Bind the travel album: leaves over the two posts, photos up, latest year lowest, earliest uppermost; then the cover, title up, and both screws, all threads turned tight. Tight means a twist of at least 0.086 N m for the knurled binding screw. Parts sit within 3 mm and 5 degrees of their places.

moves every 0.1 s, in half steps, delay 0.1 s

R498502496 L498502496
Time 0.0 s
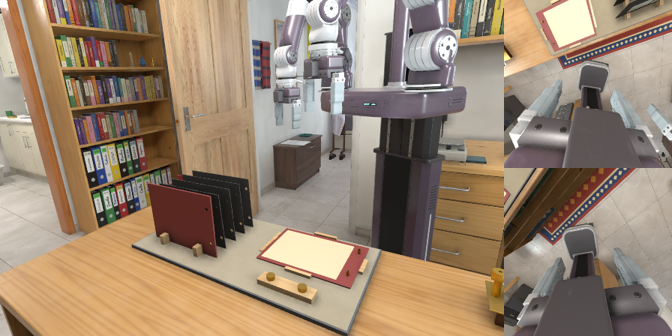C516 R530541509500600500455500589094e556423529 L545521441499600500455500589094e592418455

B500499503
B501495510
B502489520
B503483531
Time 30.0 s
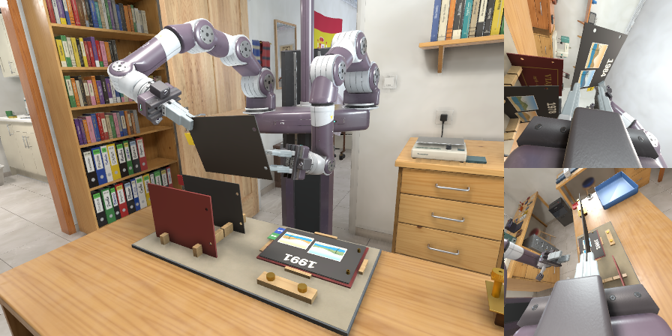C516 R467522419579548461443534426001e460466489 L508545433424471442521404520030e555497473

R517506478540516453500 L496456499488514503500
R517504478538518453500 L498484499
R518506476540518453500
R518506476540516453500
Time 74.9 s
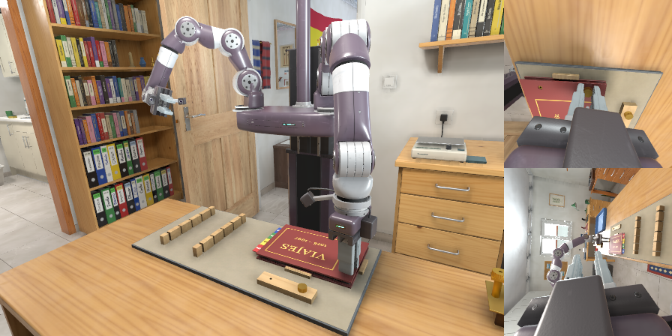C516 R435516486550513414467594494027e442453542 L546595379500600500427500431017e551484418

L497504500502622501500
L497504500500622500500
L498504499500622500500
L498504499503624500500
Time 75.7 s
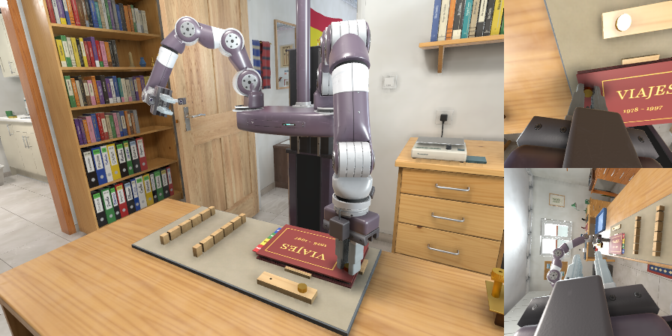C516 R435516486550513414467594494027e442453542 L546595379500600500448500585017e551484419

L498502499500624500500
L498502499502624501500
L498502499502624501500
L498502499502622501500
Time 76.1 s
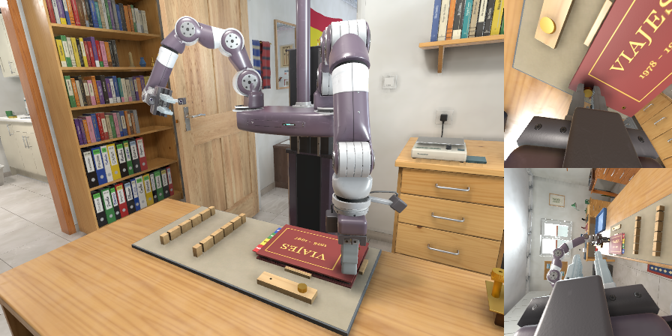C516 R435516486550513414467594494027e442453542 L546595379500600500533500594017e551484419

L498502499500622500500
L498502499500624500500
L498502499502616501500
L497502497502574501500
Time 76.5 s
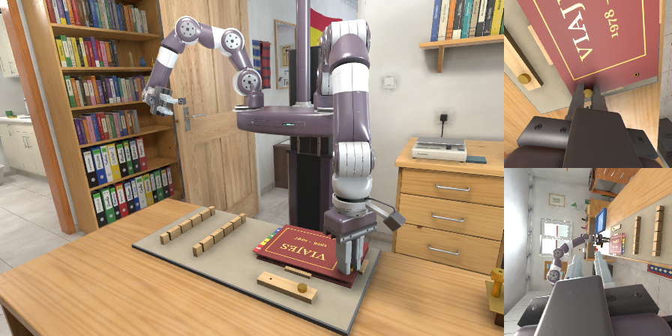C516 R435516486550513414467594494027e442453542 L546595379500600500594500534017e551484419

hold
L497502497500504500500
hold
L497502497500492500510
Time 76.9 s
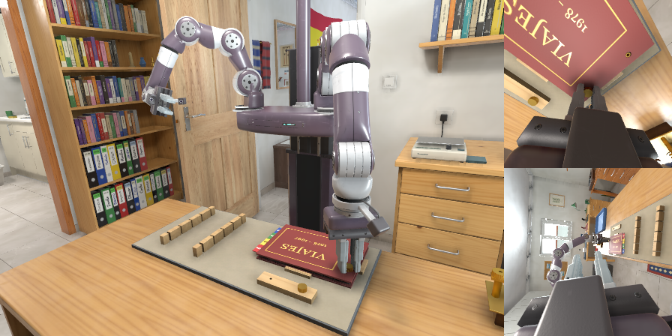C516 R435516486550513414467594494027e442453542 L546595379500600500600500502017e551485419

L498502499500450500508
L497502497500406500500
L497502497500382497500
L498504496500376497500
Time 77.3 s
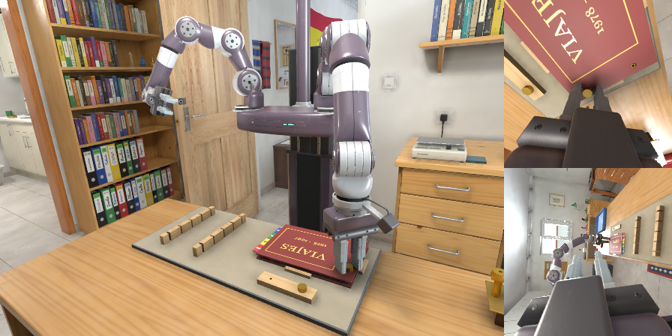C516 R435516486550513414467594494027e442453542 L546595379500600500594500535027e551484419

L498504496498376499500
L497504497500376500500
L498502499500378500500
L500504497501378498500
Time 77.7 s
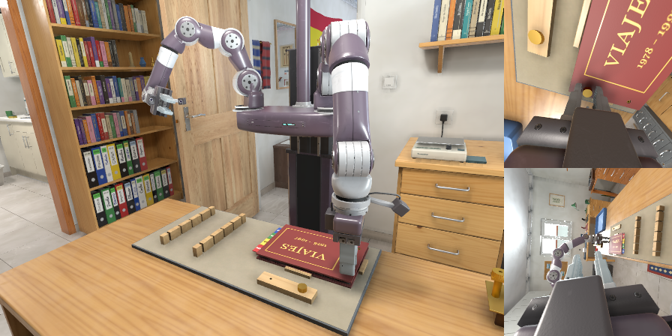C516 R435516486550513414467594494027e442453542 L545595379500600500532500595025e551484419

L498504496500376497500
L498504496500376497500
L497504497500376500500
L497504497500376500500
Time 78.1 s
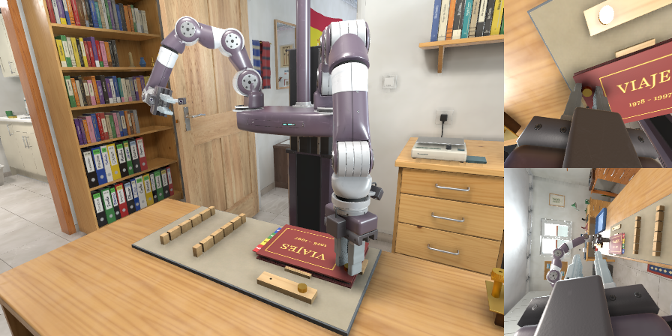C516 R435516486550513414467594494027e442453542 L546595379501600500446500584025e551484419

L498502496500376497500
L498502496500378497500
L497504497500378500500
L498504499500376500500
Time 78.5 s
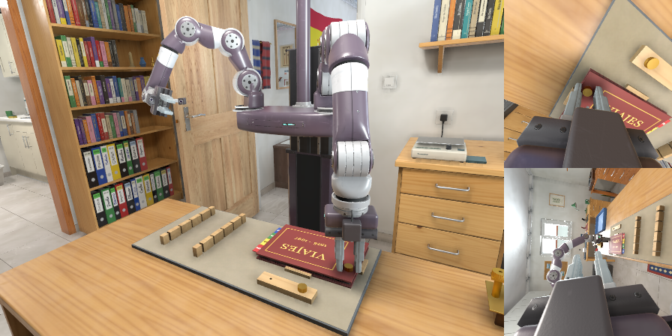C516 R435516486550513414467594494027e442453542 L546595379501600500401501511025e551484419

Re514488512 L500504497498376499500e508478499
L498504496498378499500
L497504497500378500500
L497502497500376500500
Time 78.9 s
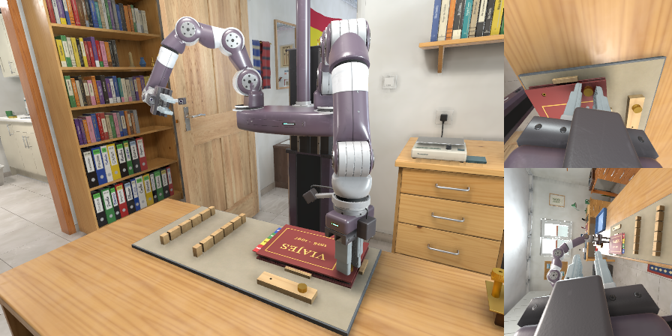C516 R435516486550513414467594494027e442453542 L546595379500600500429500430025e551484418

L498502496500376497500
L498504496500376497500
L498504496498376499500
L497504497498376499500
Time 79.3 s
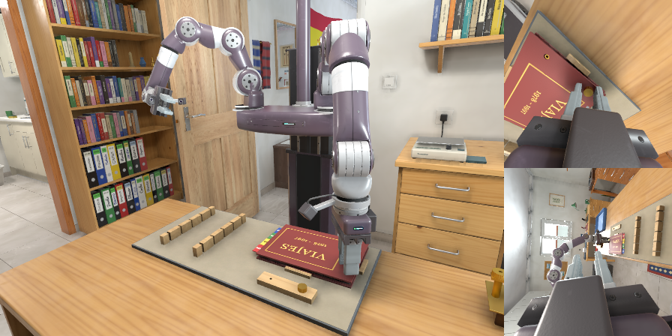C516 R435516486550513414467594494027e442453542 L546595379501600500510500400025e551484418

L497502497498378499500
L498504496500386500488
L498504496500428500500
L500504497500484500500
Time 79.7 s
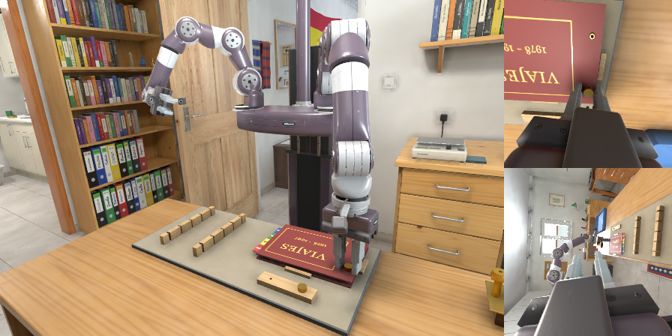C516 R435516486550513414467594494027e442453542 L545595379500600500582500443024e551484418

L498504499500548500500
L498504499500596500500
L498504499500618500500
L497504500502624501500
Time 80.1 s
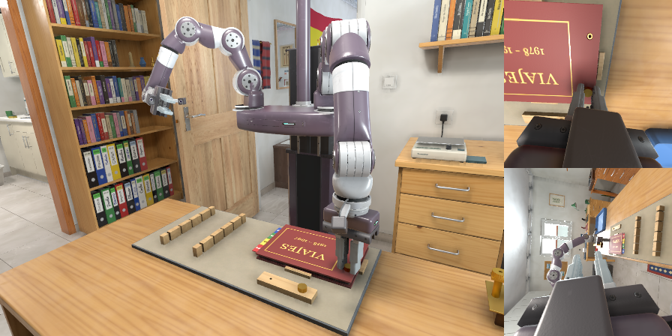C516 R435516486550513414467594494027e442453542 L546595379500600500568500426017e551484418

L496504499503624500500
L496504499503624500500
L497504500502622501500
L497504500502622501500
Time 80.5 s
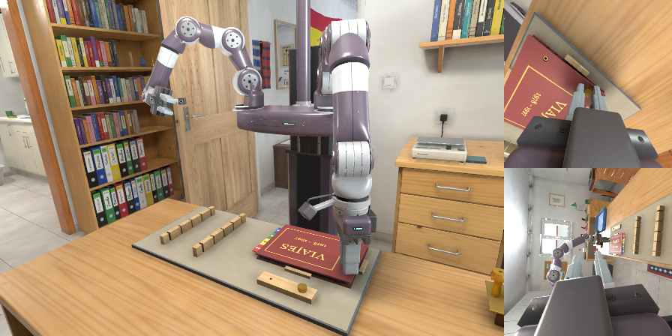C516 R435516486550513415467594494027e442453542 L546595379501600500485500401017e551484418

L497504500502622501500
L497504500503624500500
L497504500503624500500
L497504500503622500500
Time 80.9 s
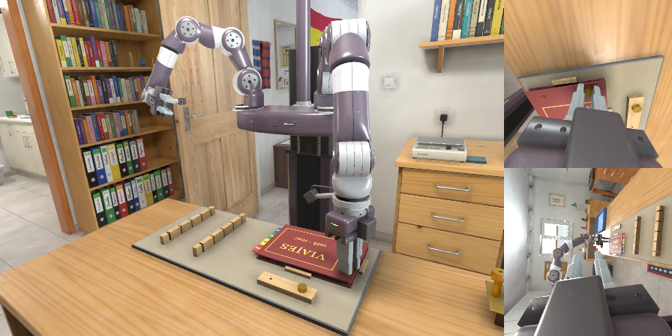C516 R435516486550513415467594494027e442453542 L546595379500600499414500449017e551484418

L497504500503622500500
L497504500503622500500
L497504500502624501500
L497504500502624501500
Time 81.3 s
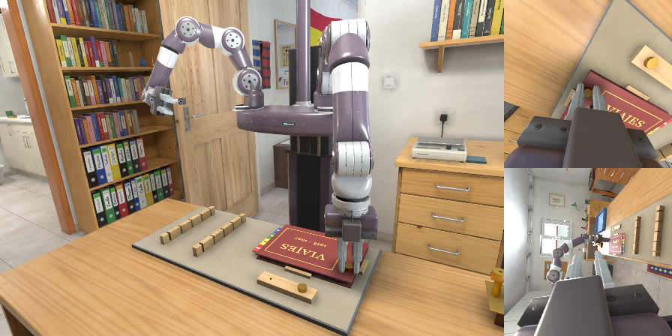C516 R435516486550513414467594494027e442453542 L546595379501600499406501534017e551484418

L497504500503622500500
L497504500503622500500
L498504499503624500500
L498502499502624501500
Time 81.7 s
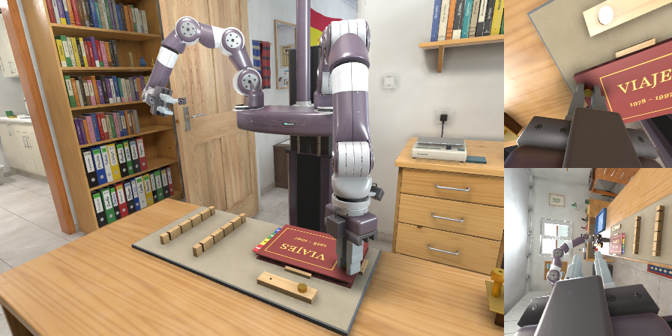C516 R435516486550513414467594494027e442453542 L546595379501600500468501595017e551484418

L498502499502622501500
L498502499502622501500
L498502499502624501500
L498502499502624501500
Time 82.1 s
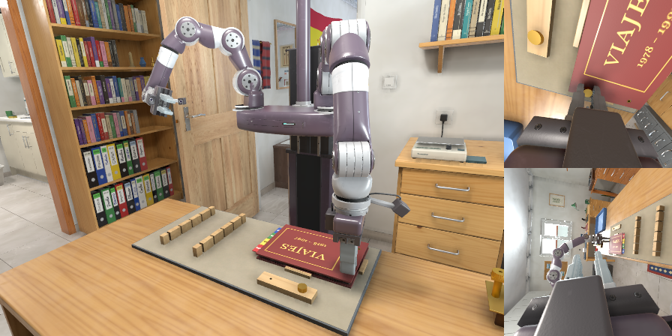C516 R435516486550513414467594494027e442453542 L546595379500600500553500585017e551484418

L498502499502622501500
L497502497500614500500
L497502497500574500500
L497502497500530500500
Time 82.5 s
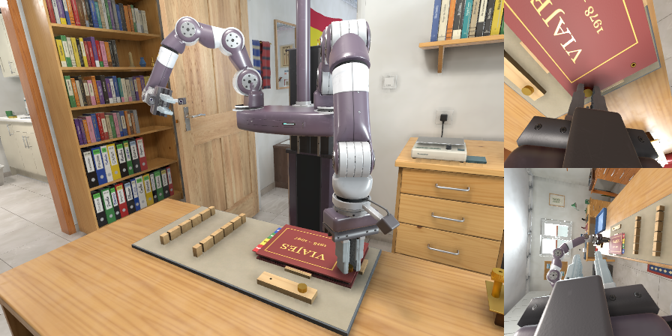C516 R435516486550513414467594494027e442453542 L546595379500600500599500515017e551484418

hold
hold
L497504497500450500510
L497504497500400500508
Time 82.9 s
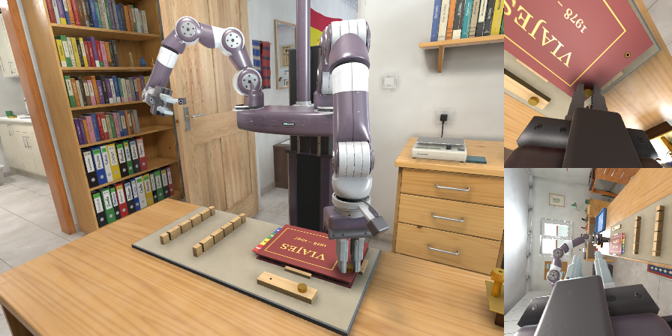C516 R435516486550513415467594494027e442453542 L546595379500600500600500501017e551484419

L497504497500378500500
L498502496501378498500
L498502496500376497500
L498504496500376497500
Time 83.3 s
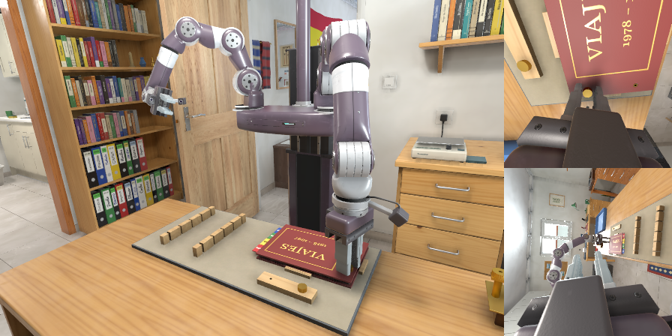C516 R435516486550513414467594494027e442453542 L545595379500600500570500571025e551484418

L497504497498376499500
L497504497500376500500
L497504497500376500500
L500504497501376498500
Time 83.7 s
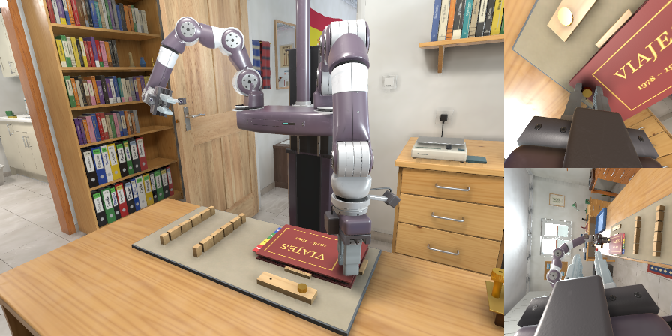C516 R435516486550513414467594494027e442453542 L545595379500600500488500599025e551484419

L500502497500378497500
L498502496500378497500
L497504497500376500500
L497504497500376500500
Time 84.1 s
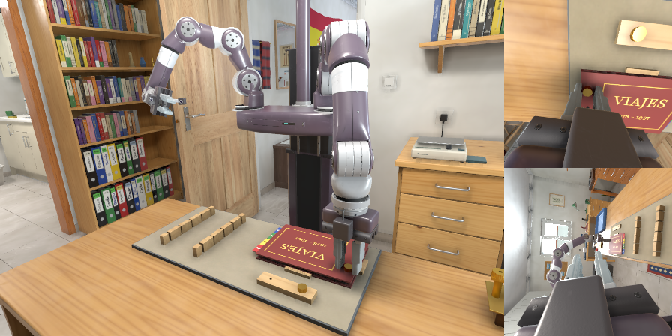C516 R435516486550513414467594494027e442453542 L546595379501600500415501553025e551484419

L498504496498376499500
L498504496500376497500
L498504499500378500500
L497504497500378500500
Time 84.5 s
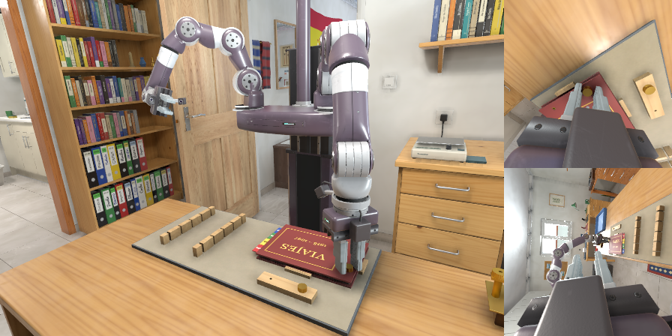C516 R435516486550513414467594494027e442453542 L546595379501600500406501467025e551485419

L498504496498376499500
L498504496500376497500
L498502499500376500500
L497502497500378500500
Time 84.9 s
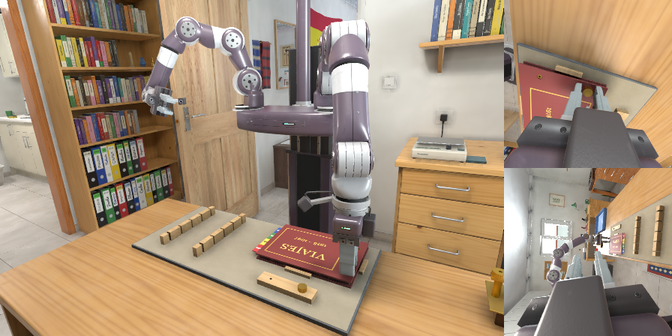C516 R435516486550513414467594494027e442453542 L546595379501600500466500406025e551485419

L498504496498378499500
L498504496500376497500
L498504499500376497500
L497504497500386500488
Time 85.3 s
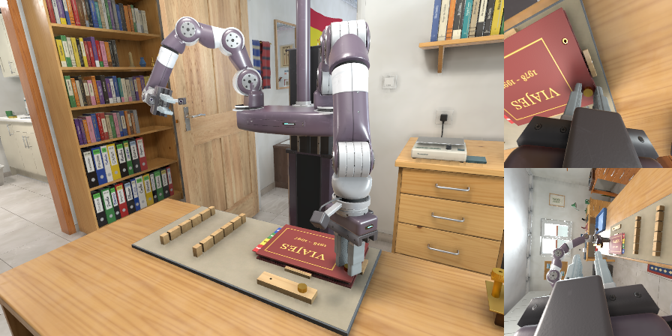C516 R435516486550513414467594494027e442453542 L546595379500600500552500415025e551485419

L497504497500428500500
L498504496500482500500
L498504499500548500500
L498504499500596500500
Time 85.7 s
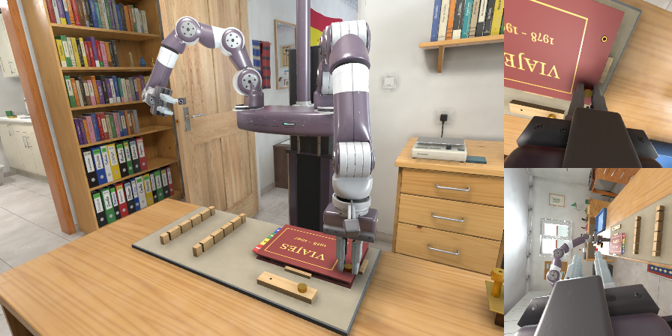C516 R435516486550513415467594494027e442453542 L546595379500600500588500452017e551485419

L498504499502620501500
L498504499502624501500
L497504500502624501500
L497504500502622501500
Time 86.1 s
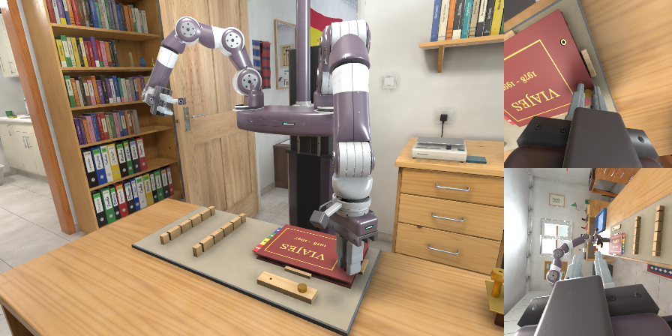C516 R435516486550513414467594494027e442453542 L546595379500600500529500404017e551485419

L497504500502622501500
L497504500502624501500
L497504500503624500500
L497502500503624500500
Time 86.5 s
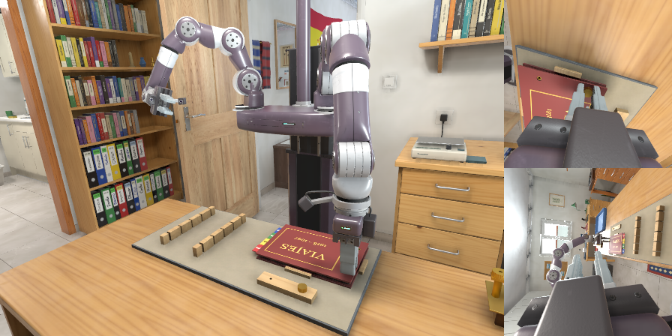C516 R435516486550513415467594494027e442453542 L546595379500600499444500417017e551484419

L497502500502622501500
L497502500502622501500
L497502500502622501500
Re514488512 L497502500503624500500e507480498
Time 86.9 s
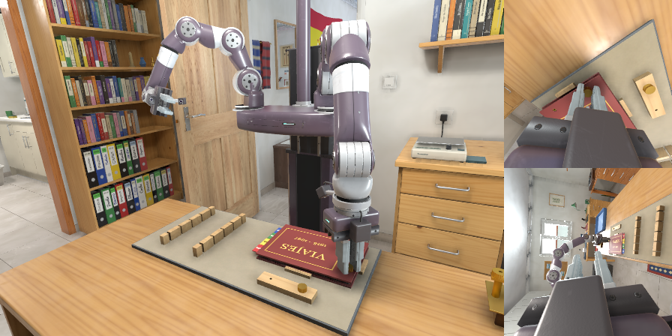C516 R435516486550513415467594494027e442453542 L546595379500600499400500491017e551484419

L497502500503624500500
L497502500502624501500
L497502500502622501500
L497502500502622501500
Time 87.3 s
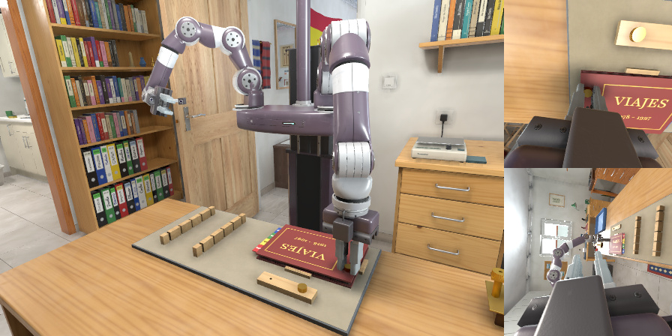C516 R435516486550513415467594494027e442453542 L546595379500600500430500572017e551484418

L497502500502624501500
L498502499502624501500
L498502499502622501500
L498502499500622500500
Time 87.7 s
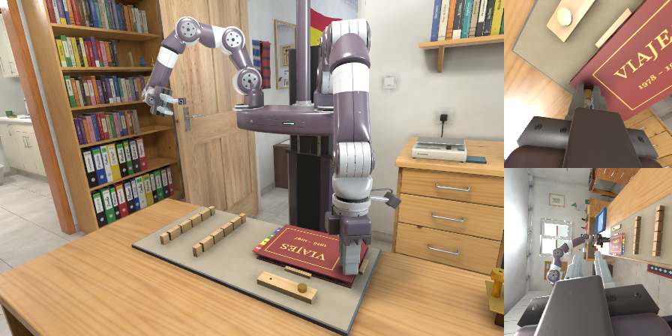C516 R435516486550513415467594494027e442453542 L545595379500600500512500599017e551484418

L498502499500622500500
L497502497500624500500
L497502497502624501500
L497502497502614501500
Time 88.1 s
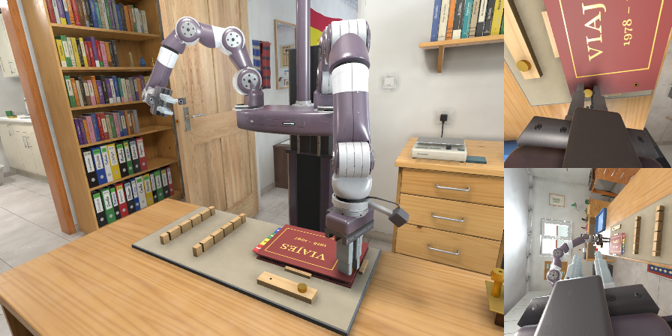C516 R435516486550513414467594494027e442453542 L546595379500600500584500554017e551484418

L497502497502572501500
L497502497500530500500
hold
hold
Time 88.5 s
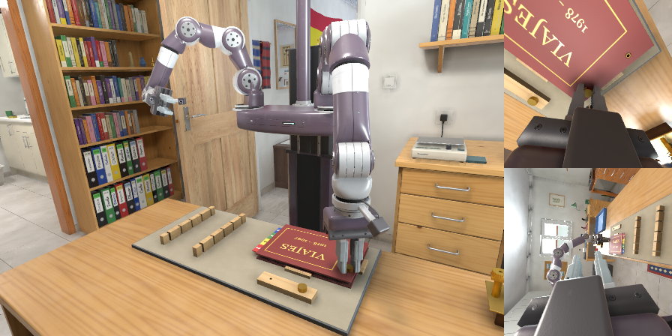C516 R435516486550513415467594494027e442453542 L546595379500600500600500502017e551484418

L498502499500450500510
L498502499500400500508
L497502497498378499500
L498504496500376497500
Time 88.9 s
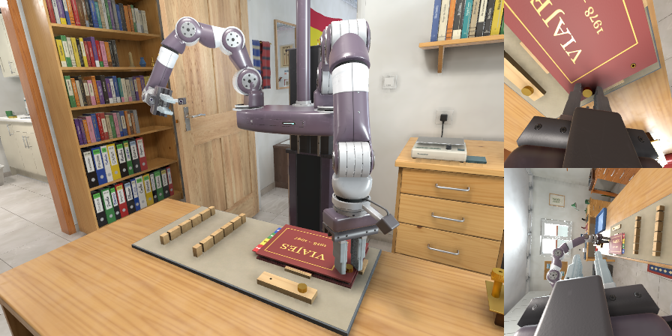C516 R435516486550513414467594494027e442453542 L546595380500600500594500535025e551484418

L498504496501376498500
L498504496500376500500
L498504496498376499500
L497504497500378497500
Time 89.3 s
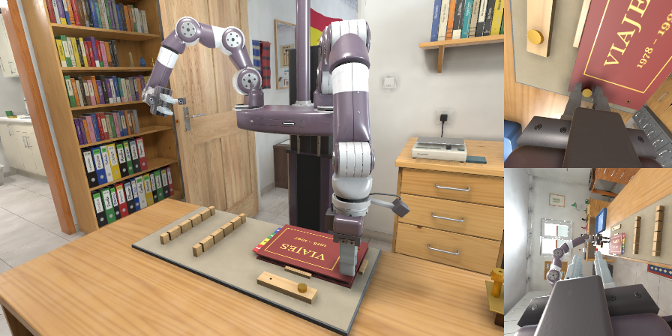C516 R435516486550513414467594494027e442453542 L546595379500600500531500595025e551484418

L497502497501376498500
L498502496500376500500
L498504496498376499500
L498504496500376497500
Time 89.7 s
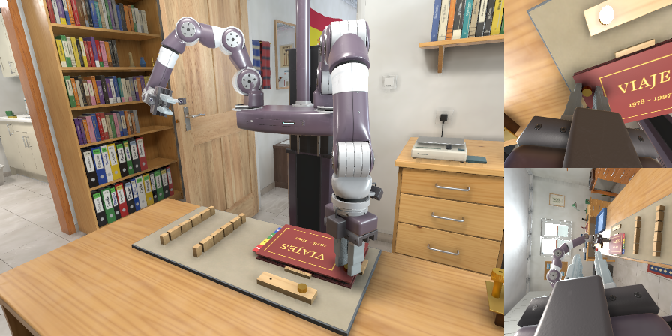C516 R435516486550513414467594494027e442453542 L545595379500600500446500584025e551484418

L497504497501376498500
L497504497500378500500
L500504497498378499500
L500502497498376499500
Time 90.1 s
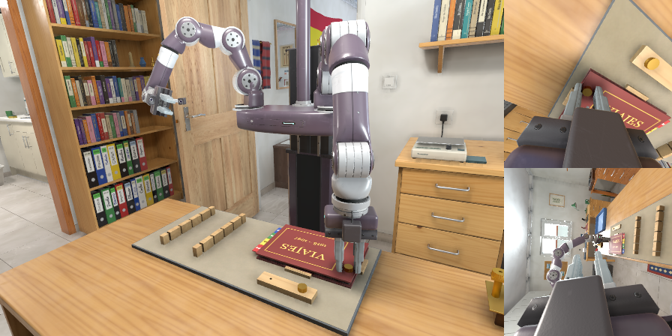C516 R435516486550513414467594494027e442453542 L545595379500600500401500511025e551485418

L497502497500376500500
L497504497500376500500
L498504496500376497500
L498504496500376497500
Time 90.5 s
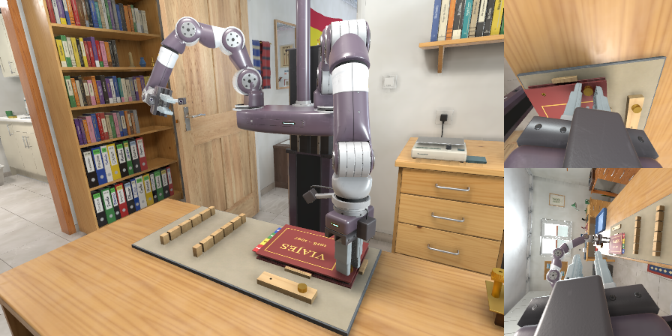C516 R435516486550513414467594494027e442453542 L545595380500600500429500429025e551484418

L498504496498378499500
L497504497500376500500
L497502497500376500500
L498502496498386499484
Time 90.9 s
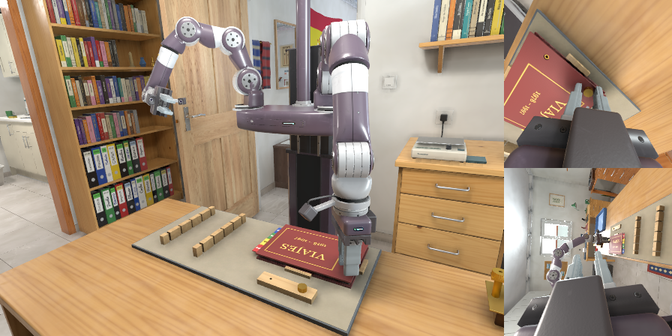C516 R435516486550513414467594494027e442453542 L545595379500600500511500401025e551485418

L500504497498428499500
L497506500501482498500
L497504500500548500500
L498504499502598501500
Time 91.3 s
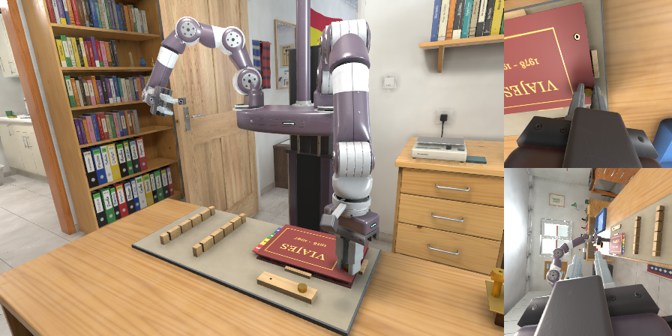C516 R435516486550513414467594494027e442453542 L546595379500600500559500419017e551484419

L498504499502620501500
L498504499502624501500
L498504499502624501500
L497504500502624501500
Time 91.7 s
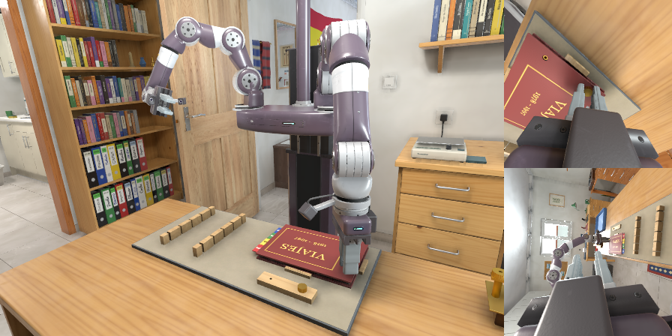C516 R435516486550513414467594494027e442453542 L546595379500600500486500401017e551484419

L497504500503622500500
L497504500503622500500
L498504499503624500500
L498504499502624501500
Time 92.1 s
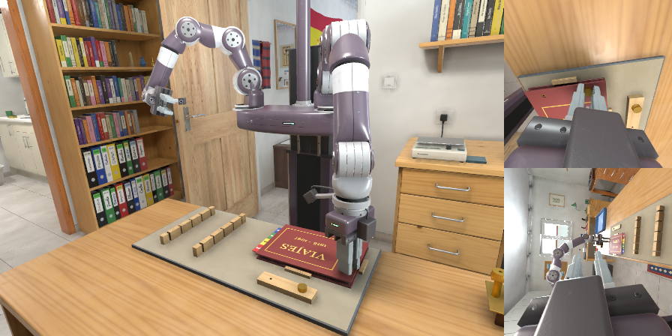C516 R435516486550513415467594494027e442453542 L546595379500600500414500448017e551484419

L498504499502624501500
L497504497502624501500
L496504499502622501500
L496504499502622501500
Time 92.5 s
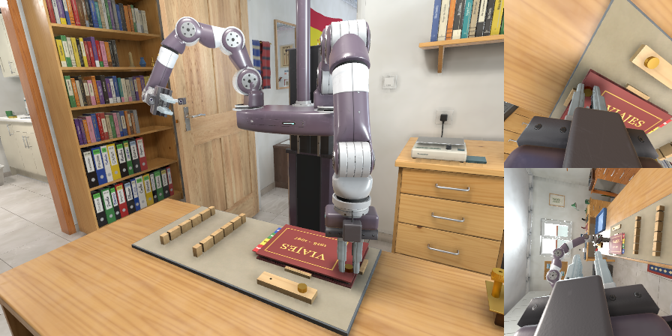C516 R435516486550513414467594494027e442453542 L546595379500600500406500534017e551484419

L497504497500624500500
L497504497500618500500
L497504497502576501500
L496504499502530501500
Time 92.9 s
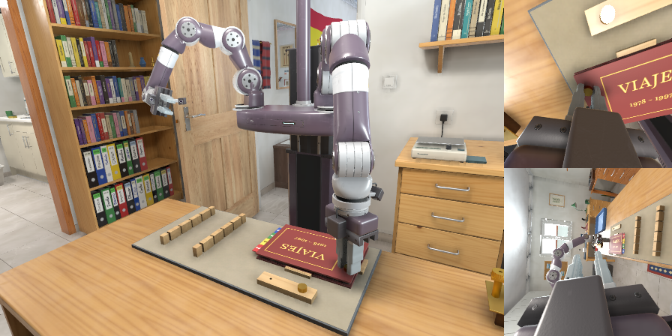C516 R435516486550513415467594494027e442454542 L546595379501600500465501594017e551484419

hold
hold
L497502497500500500500
hold
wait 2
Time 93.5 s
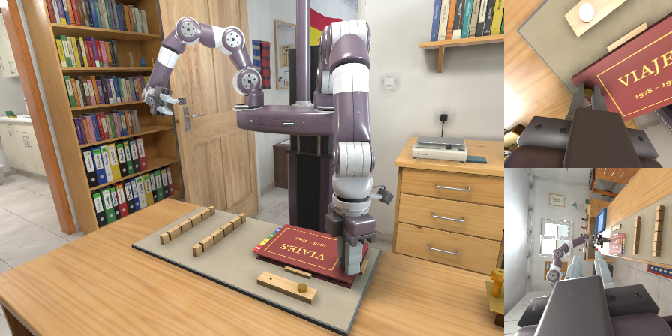C516 R435516486550513414467594494027e442453542 L546595379500600500477500597017e551484419

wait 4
L497502497500500500520
hold
hold
hold
